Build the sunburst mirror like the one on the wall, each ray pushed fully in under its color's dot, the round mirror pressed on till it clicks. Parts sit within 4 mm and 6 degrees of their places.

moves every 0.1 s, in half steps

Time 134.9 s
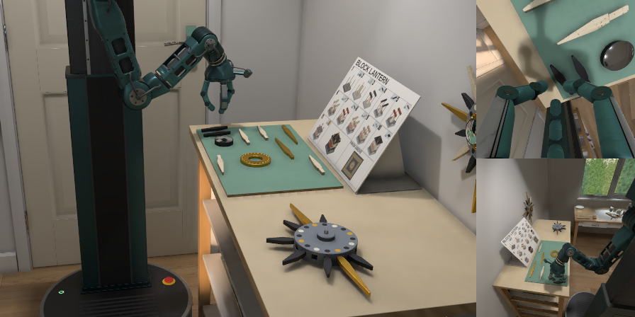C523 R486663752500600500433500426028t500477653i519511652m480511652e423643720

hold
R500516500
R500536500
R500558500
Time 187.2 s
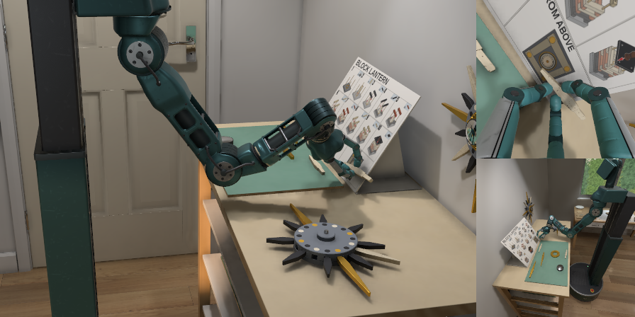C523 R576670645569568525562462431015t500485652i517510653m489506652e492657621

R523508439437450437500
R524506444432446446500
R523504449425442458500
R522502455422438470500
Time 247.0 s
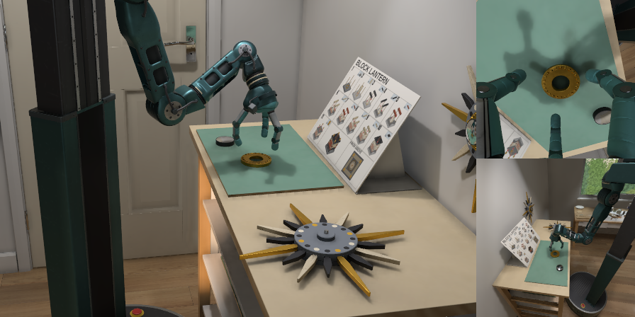C523 R516663682500600500430500571101t500441653i551530653m449529653e452634664

B500500521
R500500497 B500500512
hold
hold
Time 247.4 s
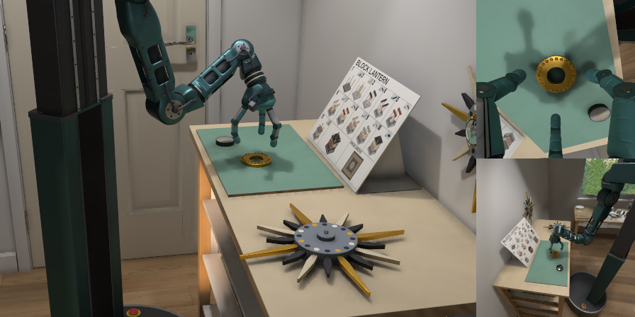C523 R515663686500600500427500568101t500441653i551530653m449529653e452634665

hold
R499518498 B500500500
R499536498
R499556498
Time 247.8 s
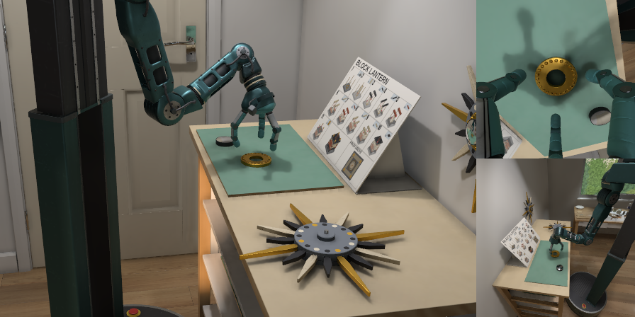C523 R515667685500600500427500568101t500441653i551530653m449529653e451635664

R499566498
R499556498
R499534498
R500516500
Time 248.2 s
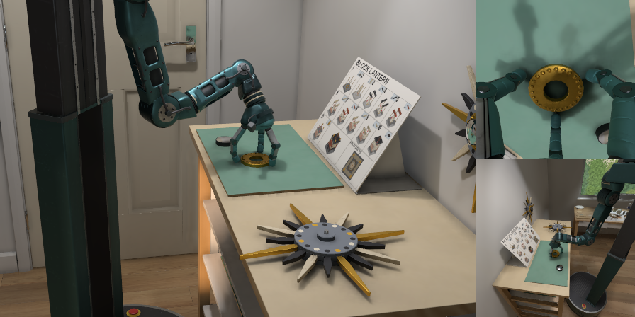C523 R514678685500600500427500568101t500441653i551530653m449529653e448635662

hold
Rm499501500
Rt500503500i498499500m502499500
Rt500505500i496498500m504498500
hold
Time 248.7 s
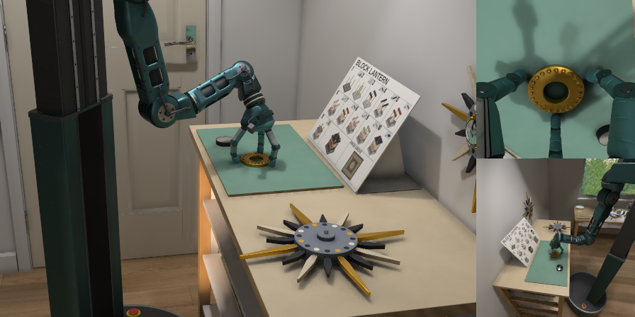C523 R515678685500600500427500568099t500444653i551529652m450529653e448635662

Ri496498500m504498500
Rt500502500i496497500m504498500
Rt500502500i495497500m504498500
Rt500504499m504497500
Rt500504499i495497500m504497500
Rt500504500m504497500
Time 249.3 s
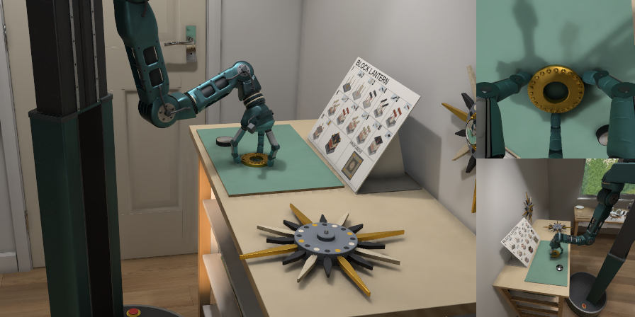C523 R515679685500600500427500568089t500449652i547527652m454527652e448635662

Rt500505500i495497500m504497500
Rt500500501m501500500
Rt500502500m504498500
Rt500506499i491495499m510495499
Rt500511498i486492498m515492498
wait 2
R499486498
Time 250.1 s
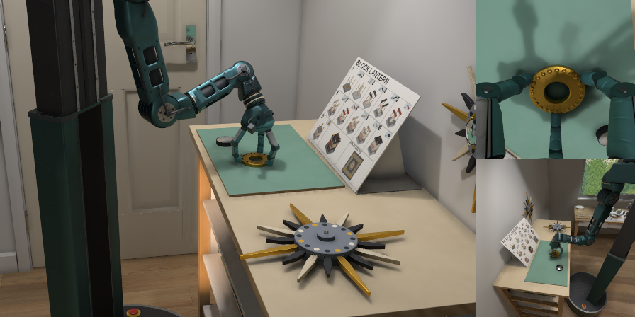C523 R515679685500600500427500568084t500452652i544526652m455526652e448635662

R501470494
R513460471501506502500
R526462440501512504500
R540470408501520504500
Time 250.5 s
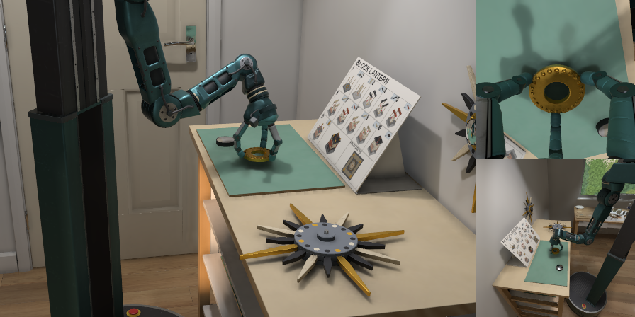C523 R517672679499600501430499571084t500452652i544526652m455526652e450635662

R547478387498524504500
R548482377497524502500
R546484376496522501500
R544486375496520501500
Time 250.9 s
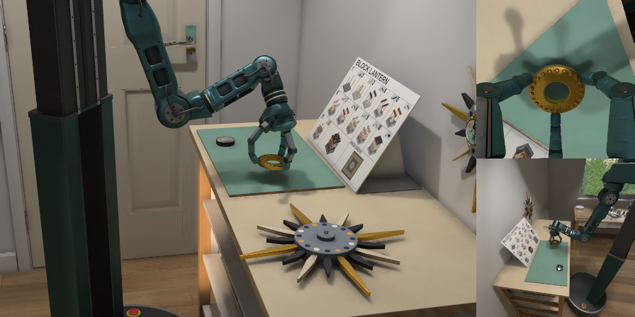C523 R527667653496600500443498582084t500452652i544526652m456526652e458633657

R542488377497518500500
R542488374497516500500
R542488374497514500500
R540488373497512500500
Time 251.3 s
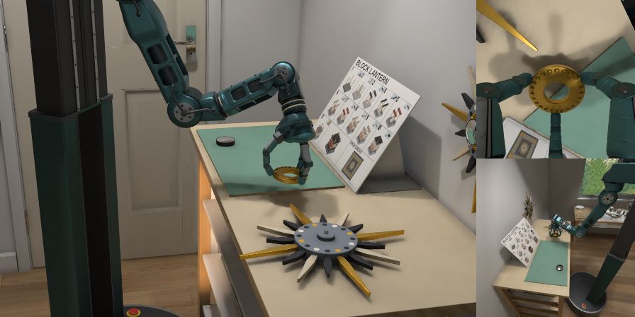C523 R536665626496600500454498589084t500452652i544526652m456526652e468630649

R537488373497508500500
R537488373497504500500
R534490372
R532492374
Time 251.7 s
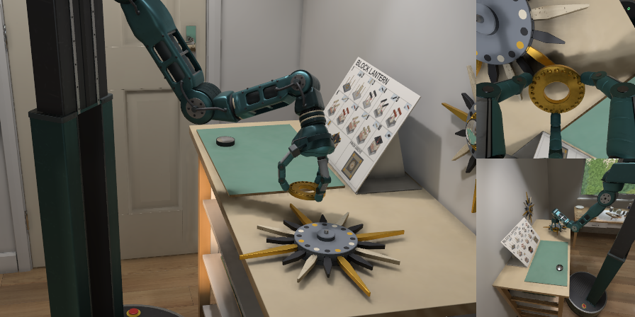C523 R543663598495600499458499591084t500452652i544526652m456526652e479622637

R531494375498498497500
R526496378498496494500
R520500390500496493500
R514504416501496494500
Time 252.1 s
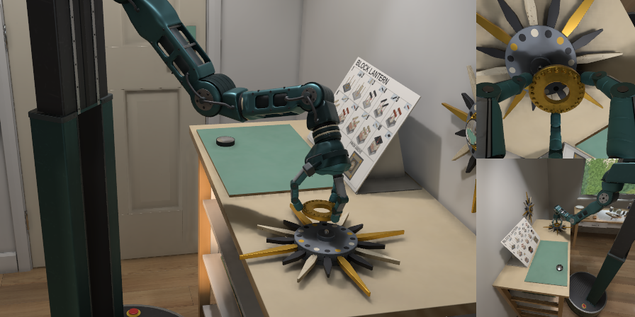C523 R548662572498600499456499590084t500452652i544526652m456526652e486612622

R510504449
R505502479499498496500
R501500494
hold
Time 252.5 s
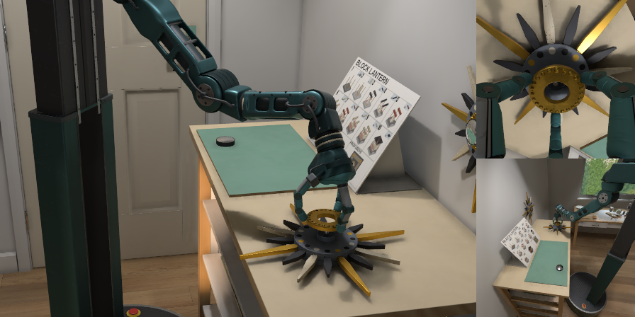C523 R549663565500600500455500589084t500452652i544526652m456526652e487609618

R501500502
R501504502
R503518500500490500500
R502532499501480502500
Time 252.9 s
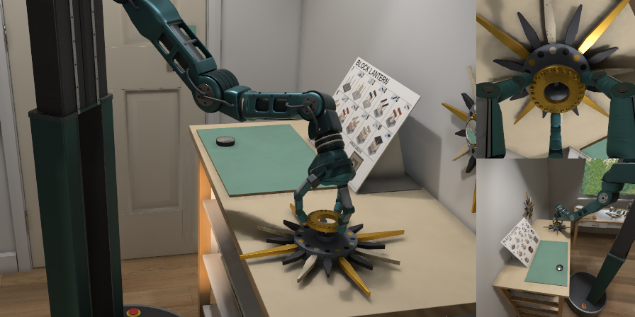C523 R550664565500600500452500588084t500452652i544526652m456526652e486609618

R500534500501484502500
R500528500
R500524500
R500520500
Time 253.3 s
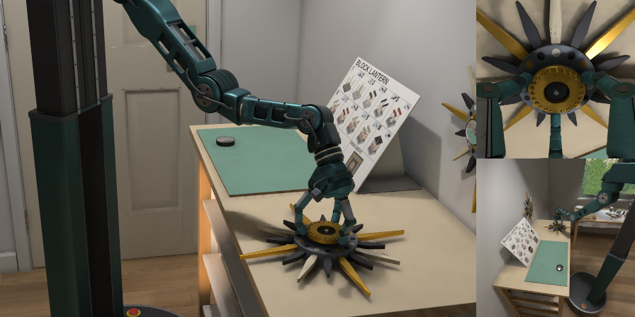C523 R550671565499600500446499584084t500452652i544526652m456526652e486609617

R500510500
R500502500
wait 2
Rt500505500i493496500m507496500
Rt500499500i500500501m500500501
Ri501500500m499500500
Rt500498500i501501500m499501500
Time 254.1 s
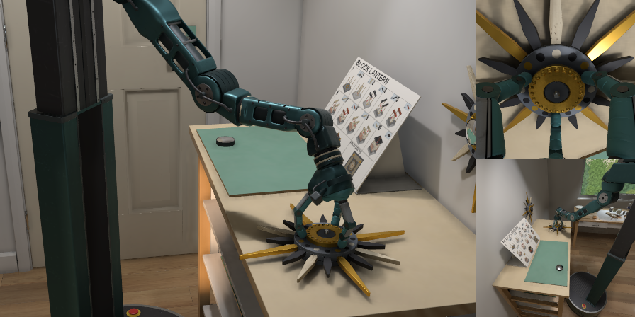C523 R550672565500600500446500584087t500450652i546527652m454526652e486609617

Rt500498500i502501500m498501500
Rt500497500i502501500m498501500
Rt500494500i504502500m495503500
Ri502501500m494503500
Rm494503500
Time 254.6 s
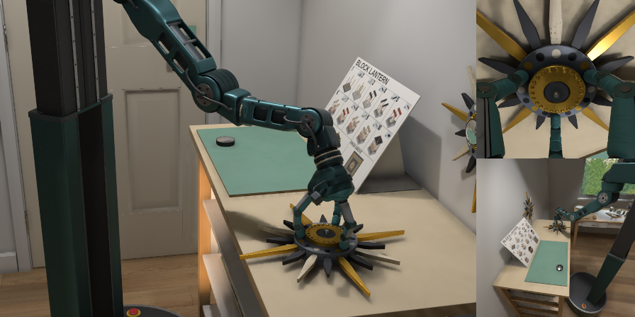C523 R550672565500600500446500584097t500444652i549528652m450529652e486609617

hold
R500492500
R500478500
R502466503500498500500m502499500
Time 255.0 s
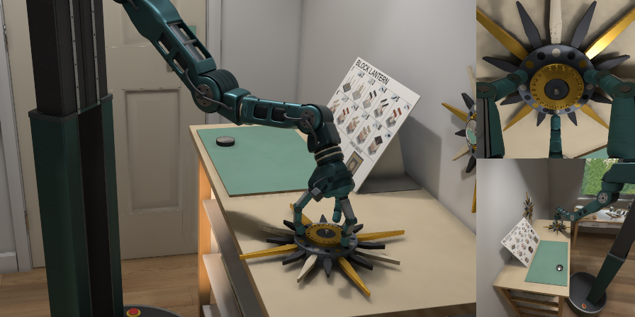C523 R550669565500600500446500584099t500444652i549528652m448530652e486609617

R505460511m503498500
R514466537500492500500t500506500i495497500m505497500
R525478573501484502500t500511500i490494500m509495500
R528486605501480502500t500511500i489494500m511494500
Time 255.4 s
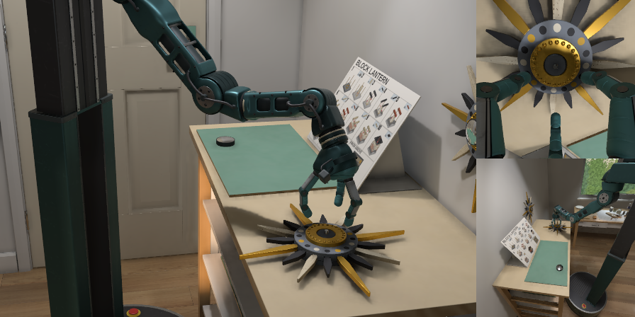C523 R554663576499600500439499579084t500451653i543525652m454526652e486611621

R524488623501480502500t500504500i496497500m510494500
R510492631501482502500t500504500i496498500m504497500
R494494630501486502500t500501500i499499500
R480498627500490503500t500505499i494496499m504498499
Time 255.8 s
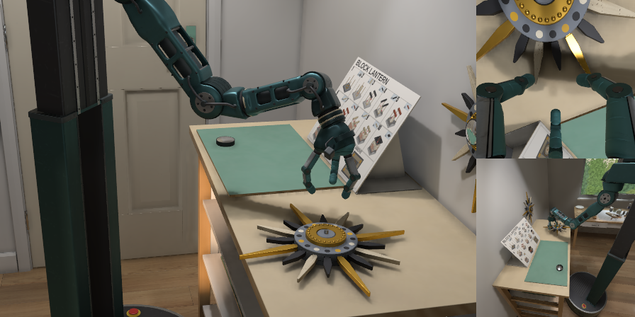C523 R555661604499600500430499571073t500455653i538522652m461523652e484619635

R469502625500494503500t500501500i499499500m502499500
R460504622501496502500t500504500i496498500m504497500
R452504623501496502500t500499501i502501501m500500501
R446504620t500499500
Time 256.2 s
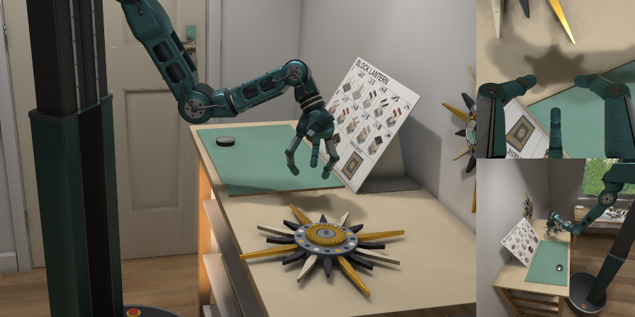C523 R546662631498600499428499569067t500458653i536521653m464521652e474627648

R443504617500498503500i502501500
R441504616500496503500
R439506615501496502500
R438506613501494502500
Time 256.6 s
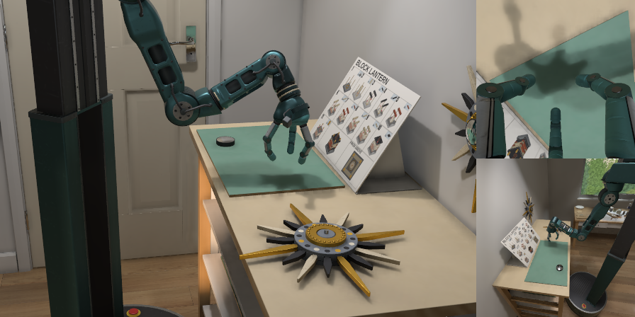C523 R533663656497600499426499567070t500456652i537522652m463521653e463632657

R437504614501490502500
R434504614501488502500
R433504612501488502500
R431502610501486502500
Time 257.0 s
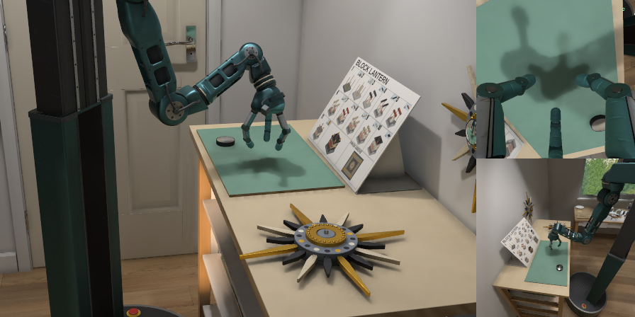C523 R518663680497600498420499560070t500456652i537522652m463521653e454634663

R431502610501484502500
R429502610503482500500
R426502610502480499500
R428500606502480499500
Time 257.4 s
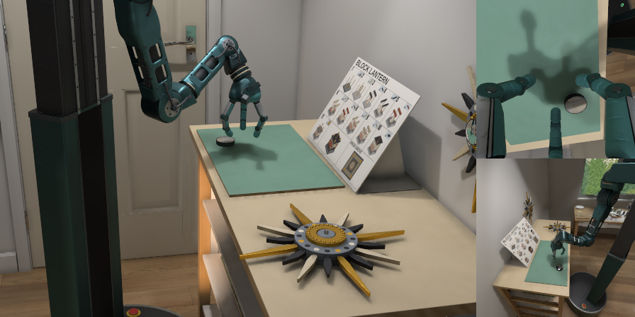C523 R503664704499600498413500549070t500456652i537522652m463521653e449634668

R432500598503482500500
R444500580504484499500
R462498557503490498500
R479498532502494499500
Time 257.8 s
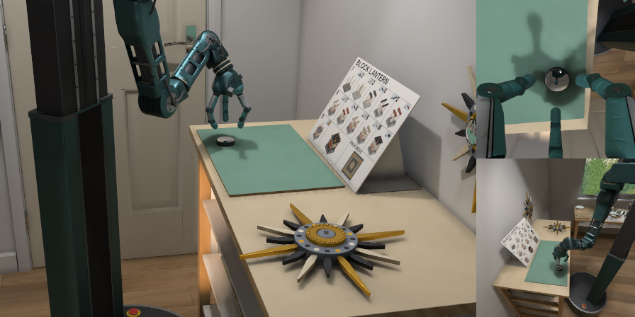C523 R492663719501600499408501540070t500456652i537522652m463521653e446633674

R492500513
hold
hold
hold
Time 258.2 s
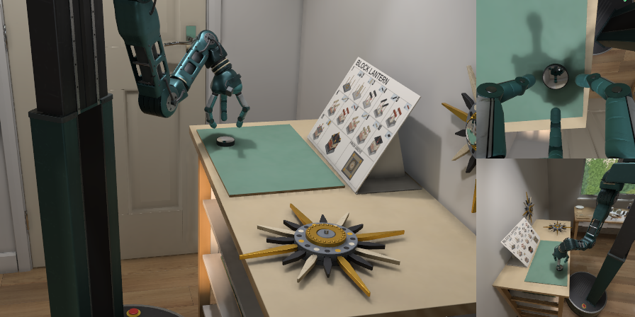C523 R492664720500600499408501539070t500456652i537522652m463521653e446633675

R500516500501500502500
R502534499
R502552499
R502560499502500499500
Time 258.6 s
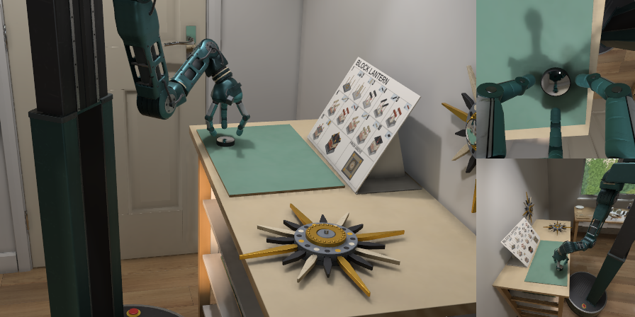C523 R492672720499600500408500539070t500456652i537522652m463521653e445634673

R500550500
R499532498
R500514500
hold
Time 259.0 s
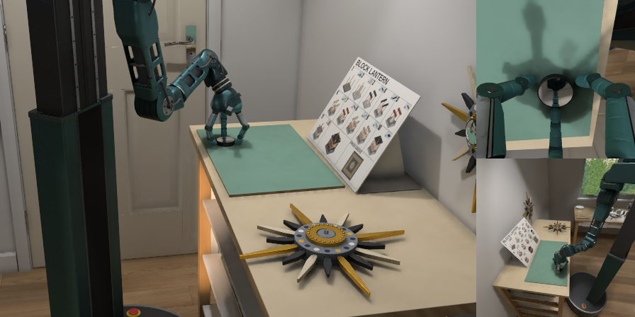C523 R492678720500600500408500539070t500456652i537522652m463521653e444635671

hold
Rt500503500i498499500m503498500
Rt500505500i496498500m505497500
hold
Rt500505500i496498500m505497500
Rt500505500i496498500m505497500
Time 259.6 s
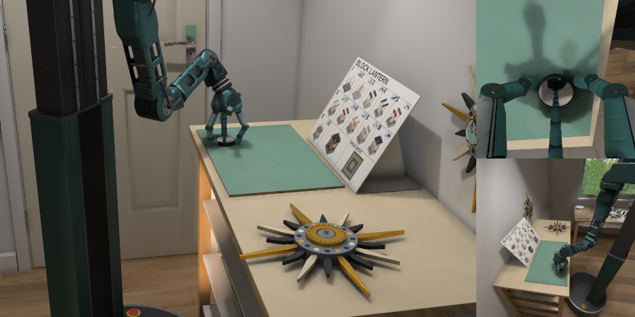C523 R492678720500600500408500539060t500461652i534520652m468519653e444634671

Rt500505500i496498500m505497500
Rt500505500i496498500m505497500
Rt500505499i494496499m507496498
Rt500516495i479488492m521488491
Rt500527488i467481482m533481480
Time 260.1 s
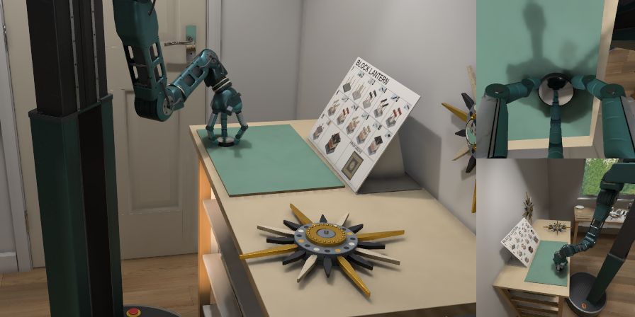C523 R492678720500600500408500539052t500465653i531518653m471517653e444634671

Rt500530486i463479478m537479477
Ri464479479
Rm535480479
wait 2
R500484500
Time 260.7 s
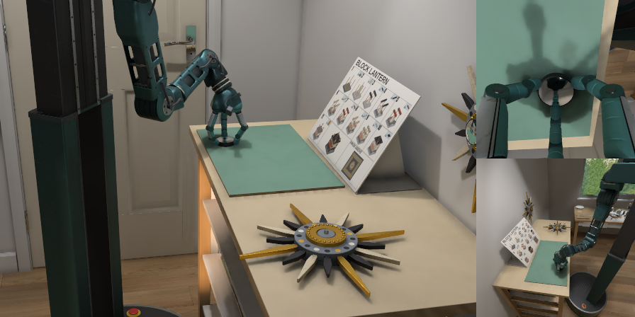C523 R492678720500600500408500539050t500467652i530517652m472516652e444635671

R502468496501502502500
R515464472502508503500
R533468442501514504500
R547476415499522506500
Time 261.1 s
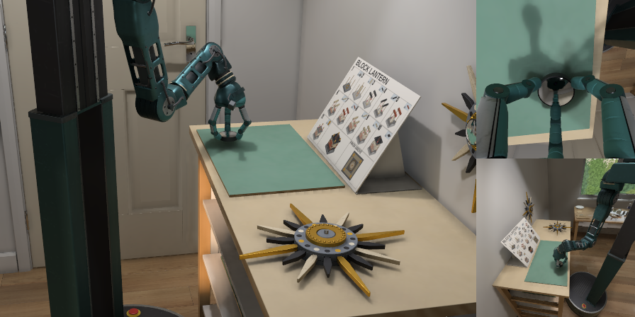C523 R495671714498600501410498544050t500467652i530517652m472516652e445635669

R556484393498528504500
R558490385497532502500
R558490382496534501500
R555490382496532501500
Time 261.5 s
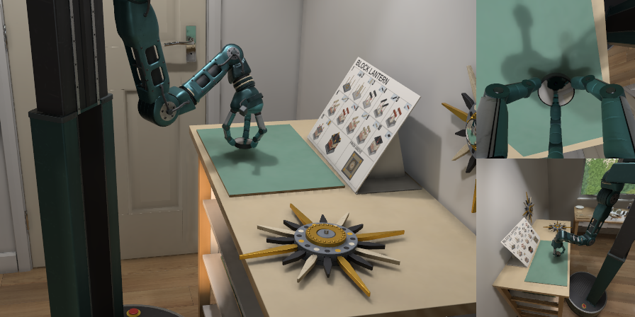C523 R507668690496600501423496564050t500467652i530517652m472516652e448635664

R555492382494532499500
R555492382496532498500
R553492378496530498500
R552492377497528500500
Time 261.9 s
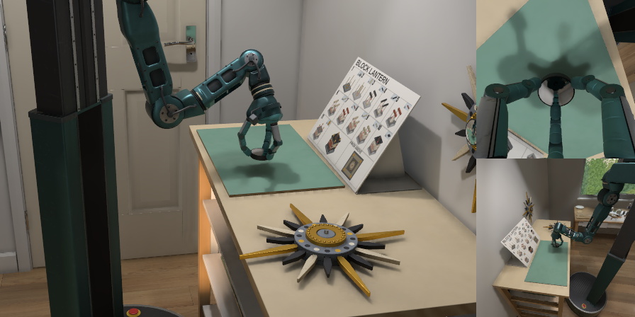C523 R518666664496600500440497580050t500467652i530517652m472516652e453635659

R550492378497526500500
R550490378497522500500
R550490378496518498500
R548490377497516500500
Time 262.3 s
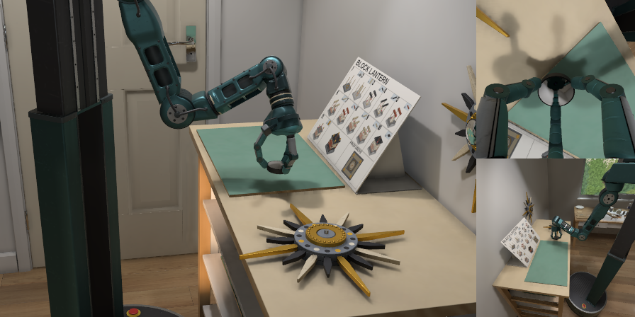C523 R529664638496600500454498589050t500467652i530517652m472516652e462632653

R545490377499512498500
R544488375499510498500
R542490377
R542490377499502498500
